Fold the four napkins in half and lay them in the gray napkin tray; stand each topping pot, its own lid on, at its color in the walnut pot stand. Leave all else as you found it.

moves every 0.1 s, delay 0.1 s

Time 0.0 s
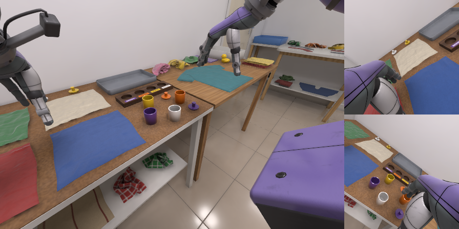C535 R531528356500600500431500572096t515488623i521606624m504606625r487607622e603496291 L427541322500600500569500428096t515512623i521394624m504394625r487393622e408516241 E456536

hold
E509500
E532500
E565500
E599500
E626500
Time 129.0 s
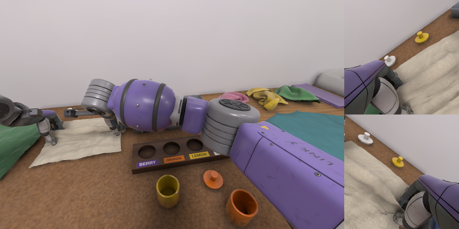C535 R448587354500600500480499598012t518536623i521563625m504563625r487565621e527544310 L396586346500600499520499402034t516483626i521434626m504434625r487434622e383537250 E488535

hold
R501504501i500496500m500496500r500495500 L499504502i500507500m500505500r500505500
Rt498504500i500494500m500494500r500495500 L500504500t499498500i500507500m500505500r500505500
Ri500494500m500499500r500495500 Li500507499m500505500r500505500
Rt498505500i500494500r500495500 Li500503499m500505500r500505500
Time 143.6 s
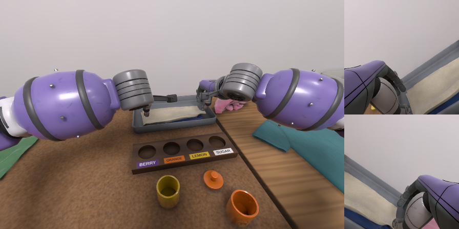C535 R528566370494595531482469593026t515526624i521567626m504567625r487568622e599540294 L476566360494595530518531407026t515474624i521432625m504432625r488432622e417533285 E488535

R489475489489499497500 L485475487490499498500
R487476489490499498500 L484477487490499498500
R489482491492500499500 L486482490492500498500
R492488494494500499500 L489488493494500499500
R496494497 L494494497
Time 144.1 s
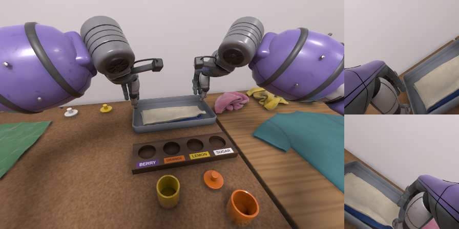C535 R522554364497599513480487597026t515526624i521567626m504567625r487568622e593532300 L469553353498599513520513403026t515474624i521432625m504432625r488432622e412525283 E488535

R499498499 L498498499
hold
hold
hold
B501504505
B502510513
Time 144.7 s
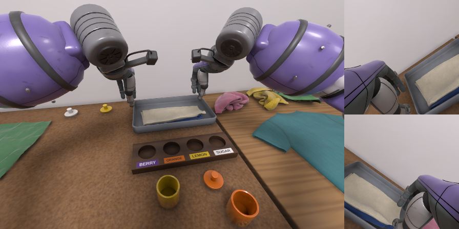C535 R521552363498599510480490597026t515526624i521567626m504567625r487568622e591531301 L468552352498599511520511403026t515474624i521432625m504432625r488432622e412524282 E488535

B503517523
B504523531
B505528537
B505532542
B505535545
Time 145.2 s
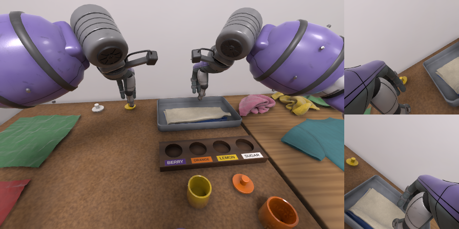C535 R521552363498599510480490597026t515526624i521567626m504567625r487568622e594531299 L467552352498599511520511403026t515474624i521432625m504432625r488432622e414524283 E488535

B506535545
B506533544
B505530541
B504526535
B503522529
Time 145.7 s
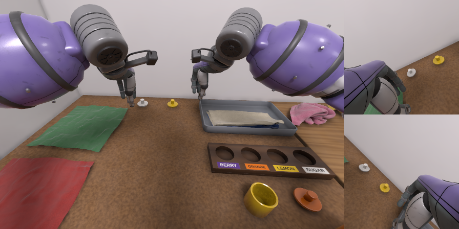C535 R521552363498599510480490597026t515526624i521567626m504567625r487568622e594531299 L468552352498599511520511403026t515474624i521432625m504432625r488432622e414525283 E488535

B503516520
B502508511
hold
hold
hold
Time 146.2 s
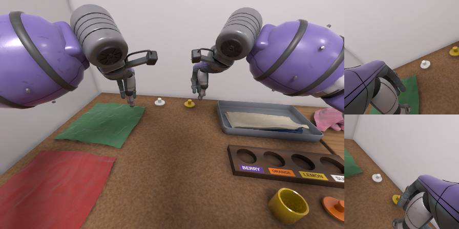C535 R521552363498599510480490597026t515526624i521567626m504567625r487568622e591531301 L468552352498599511520511403026t515474624i521432625m504432625r488432622e411525282 E488535

hold
hold
R495500500500501500500t500494500i500506500m500506500r500506500 L495500502500501500500t500507500i500494500m500494500r500493500
R489500501500502500500t500489500i500512500m500512500r500512500 L489500504500502500500t500513500i500488500m500488500r500488500
R481501502499503500500t500484500i500516500m500516500r500516500 L482501507499502500500t500517500i500484500m500484500r500487500
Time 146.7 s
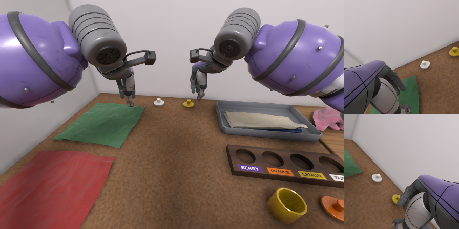C535 R520552363498599510481490598032t515523624i521570626m504570625r487571622e590531301 L466552352498599511519511402033t515477624i521429625m504429625r488428622e411525282 E488535

R476502502499503500500t500483500i500516500m500516500r501515500 L477502509499503500500t500516500i500484500m500484500r500486500
R470503502499504500500m500511500r500511500 L471503511499505500500r500489500
R465504502499505500500r500506500 L467504512499506500500
R462506502499506499500t500498500 L464506514498506500500i500499500
R461508502499507499500e461496513 L463509514498506500500
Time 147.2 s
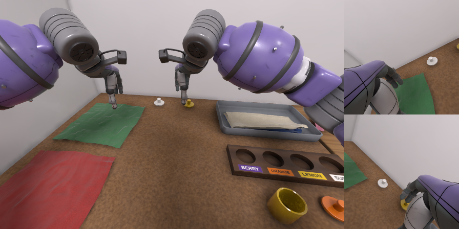C535 R505554364499600508488492599069t515504624i521589626m504589625r487590622e578531308 L452553358499600509511509401070t515495624i521411625m504411625r487410622e405527277 E488535

R461510503498507500500 L463510514499506500500
R463511503498506500500 L464511513499506500500e491504492
R464513502499506500500 L464513514499506500500e493504494
R465513502499506500500 L466513514499506500500
R465514502499506500500 L466514513498506500500
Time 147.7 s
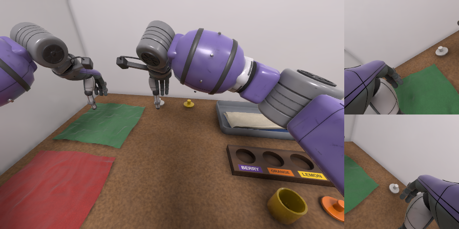C535 R485559365500600505501495600070t515504624i521589626m504589625r487590622e557530313 L433559365500600505500505400070t515496624i521411625m504410625r487410622e400530273 E488535

R465515502499506500500 L467514513498506500500
R467518502499506500500 L468518512499506500500
R468520502499505500500 L469520512499505500500
R470524502499504500500e466505494 L471524511499505500500
R472527502499504501500 L474527510499505500500
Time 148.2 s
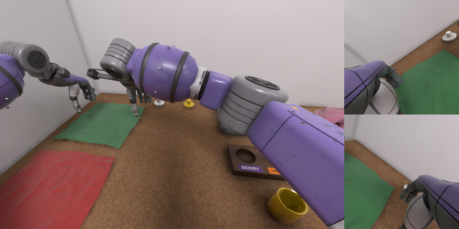C535 R467569366501600502511498599070t515504624i521589626m504589625r487590622e536533313 L415568372501600502489502401070t515496624i521411625m504410625r487410622e401534274 E488535

R477525502499504501500 L477526509499503501500
R481522501499503500500e478505492 L482523508499503501500
R486517501500502500500e483501494 L487517506
R491512501e490500496 L491512503500501500500
R495508500500501501500e494500498 L495508502
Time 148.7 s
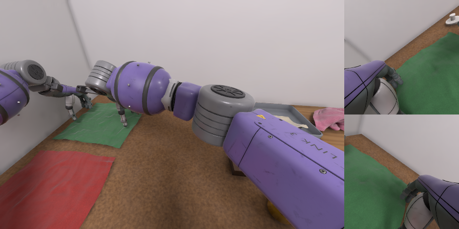C535 R457581367501600500517500599070t515504624i521589626m504589625r487590622e522536309 L405580376500600500483500401070t515496624i521411625m504410625r487410622e407538279 E488535

R498505500 L498506501
R500506500500500500500 L500506500
R500508500 L500508500
R500509500 L500509500
R500509500 L501508500
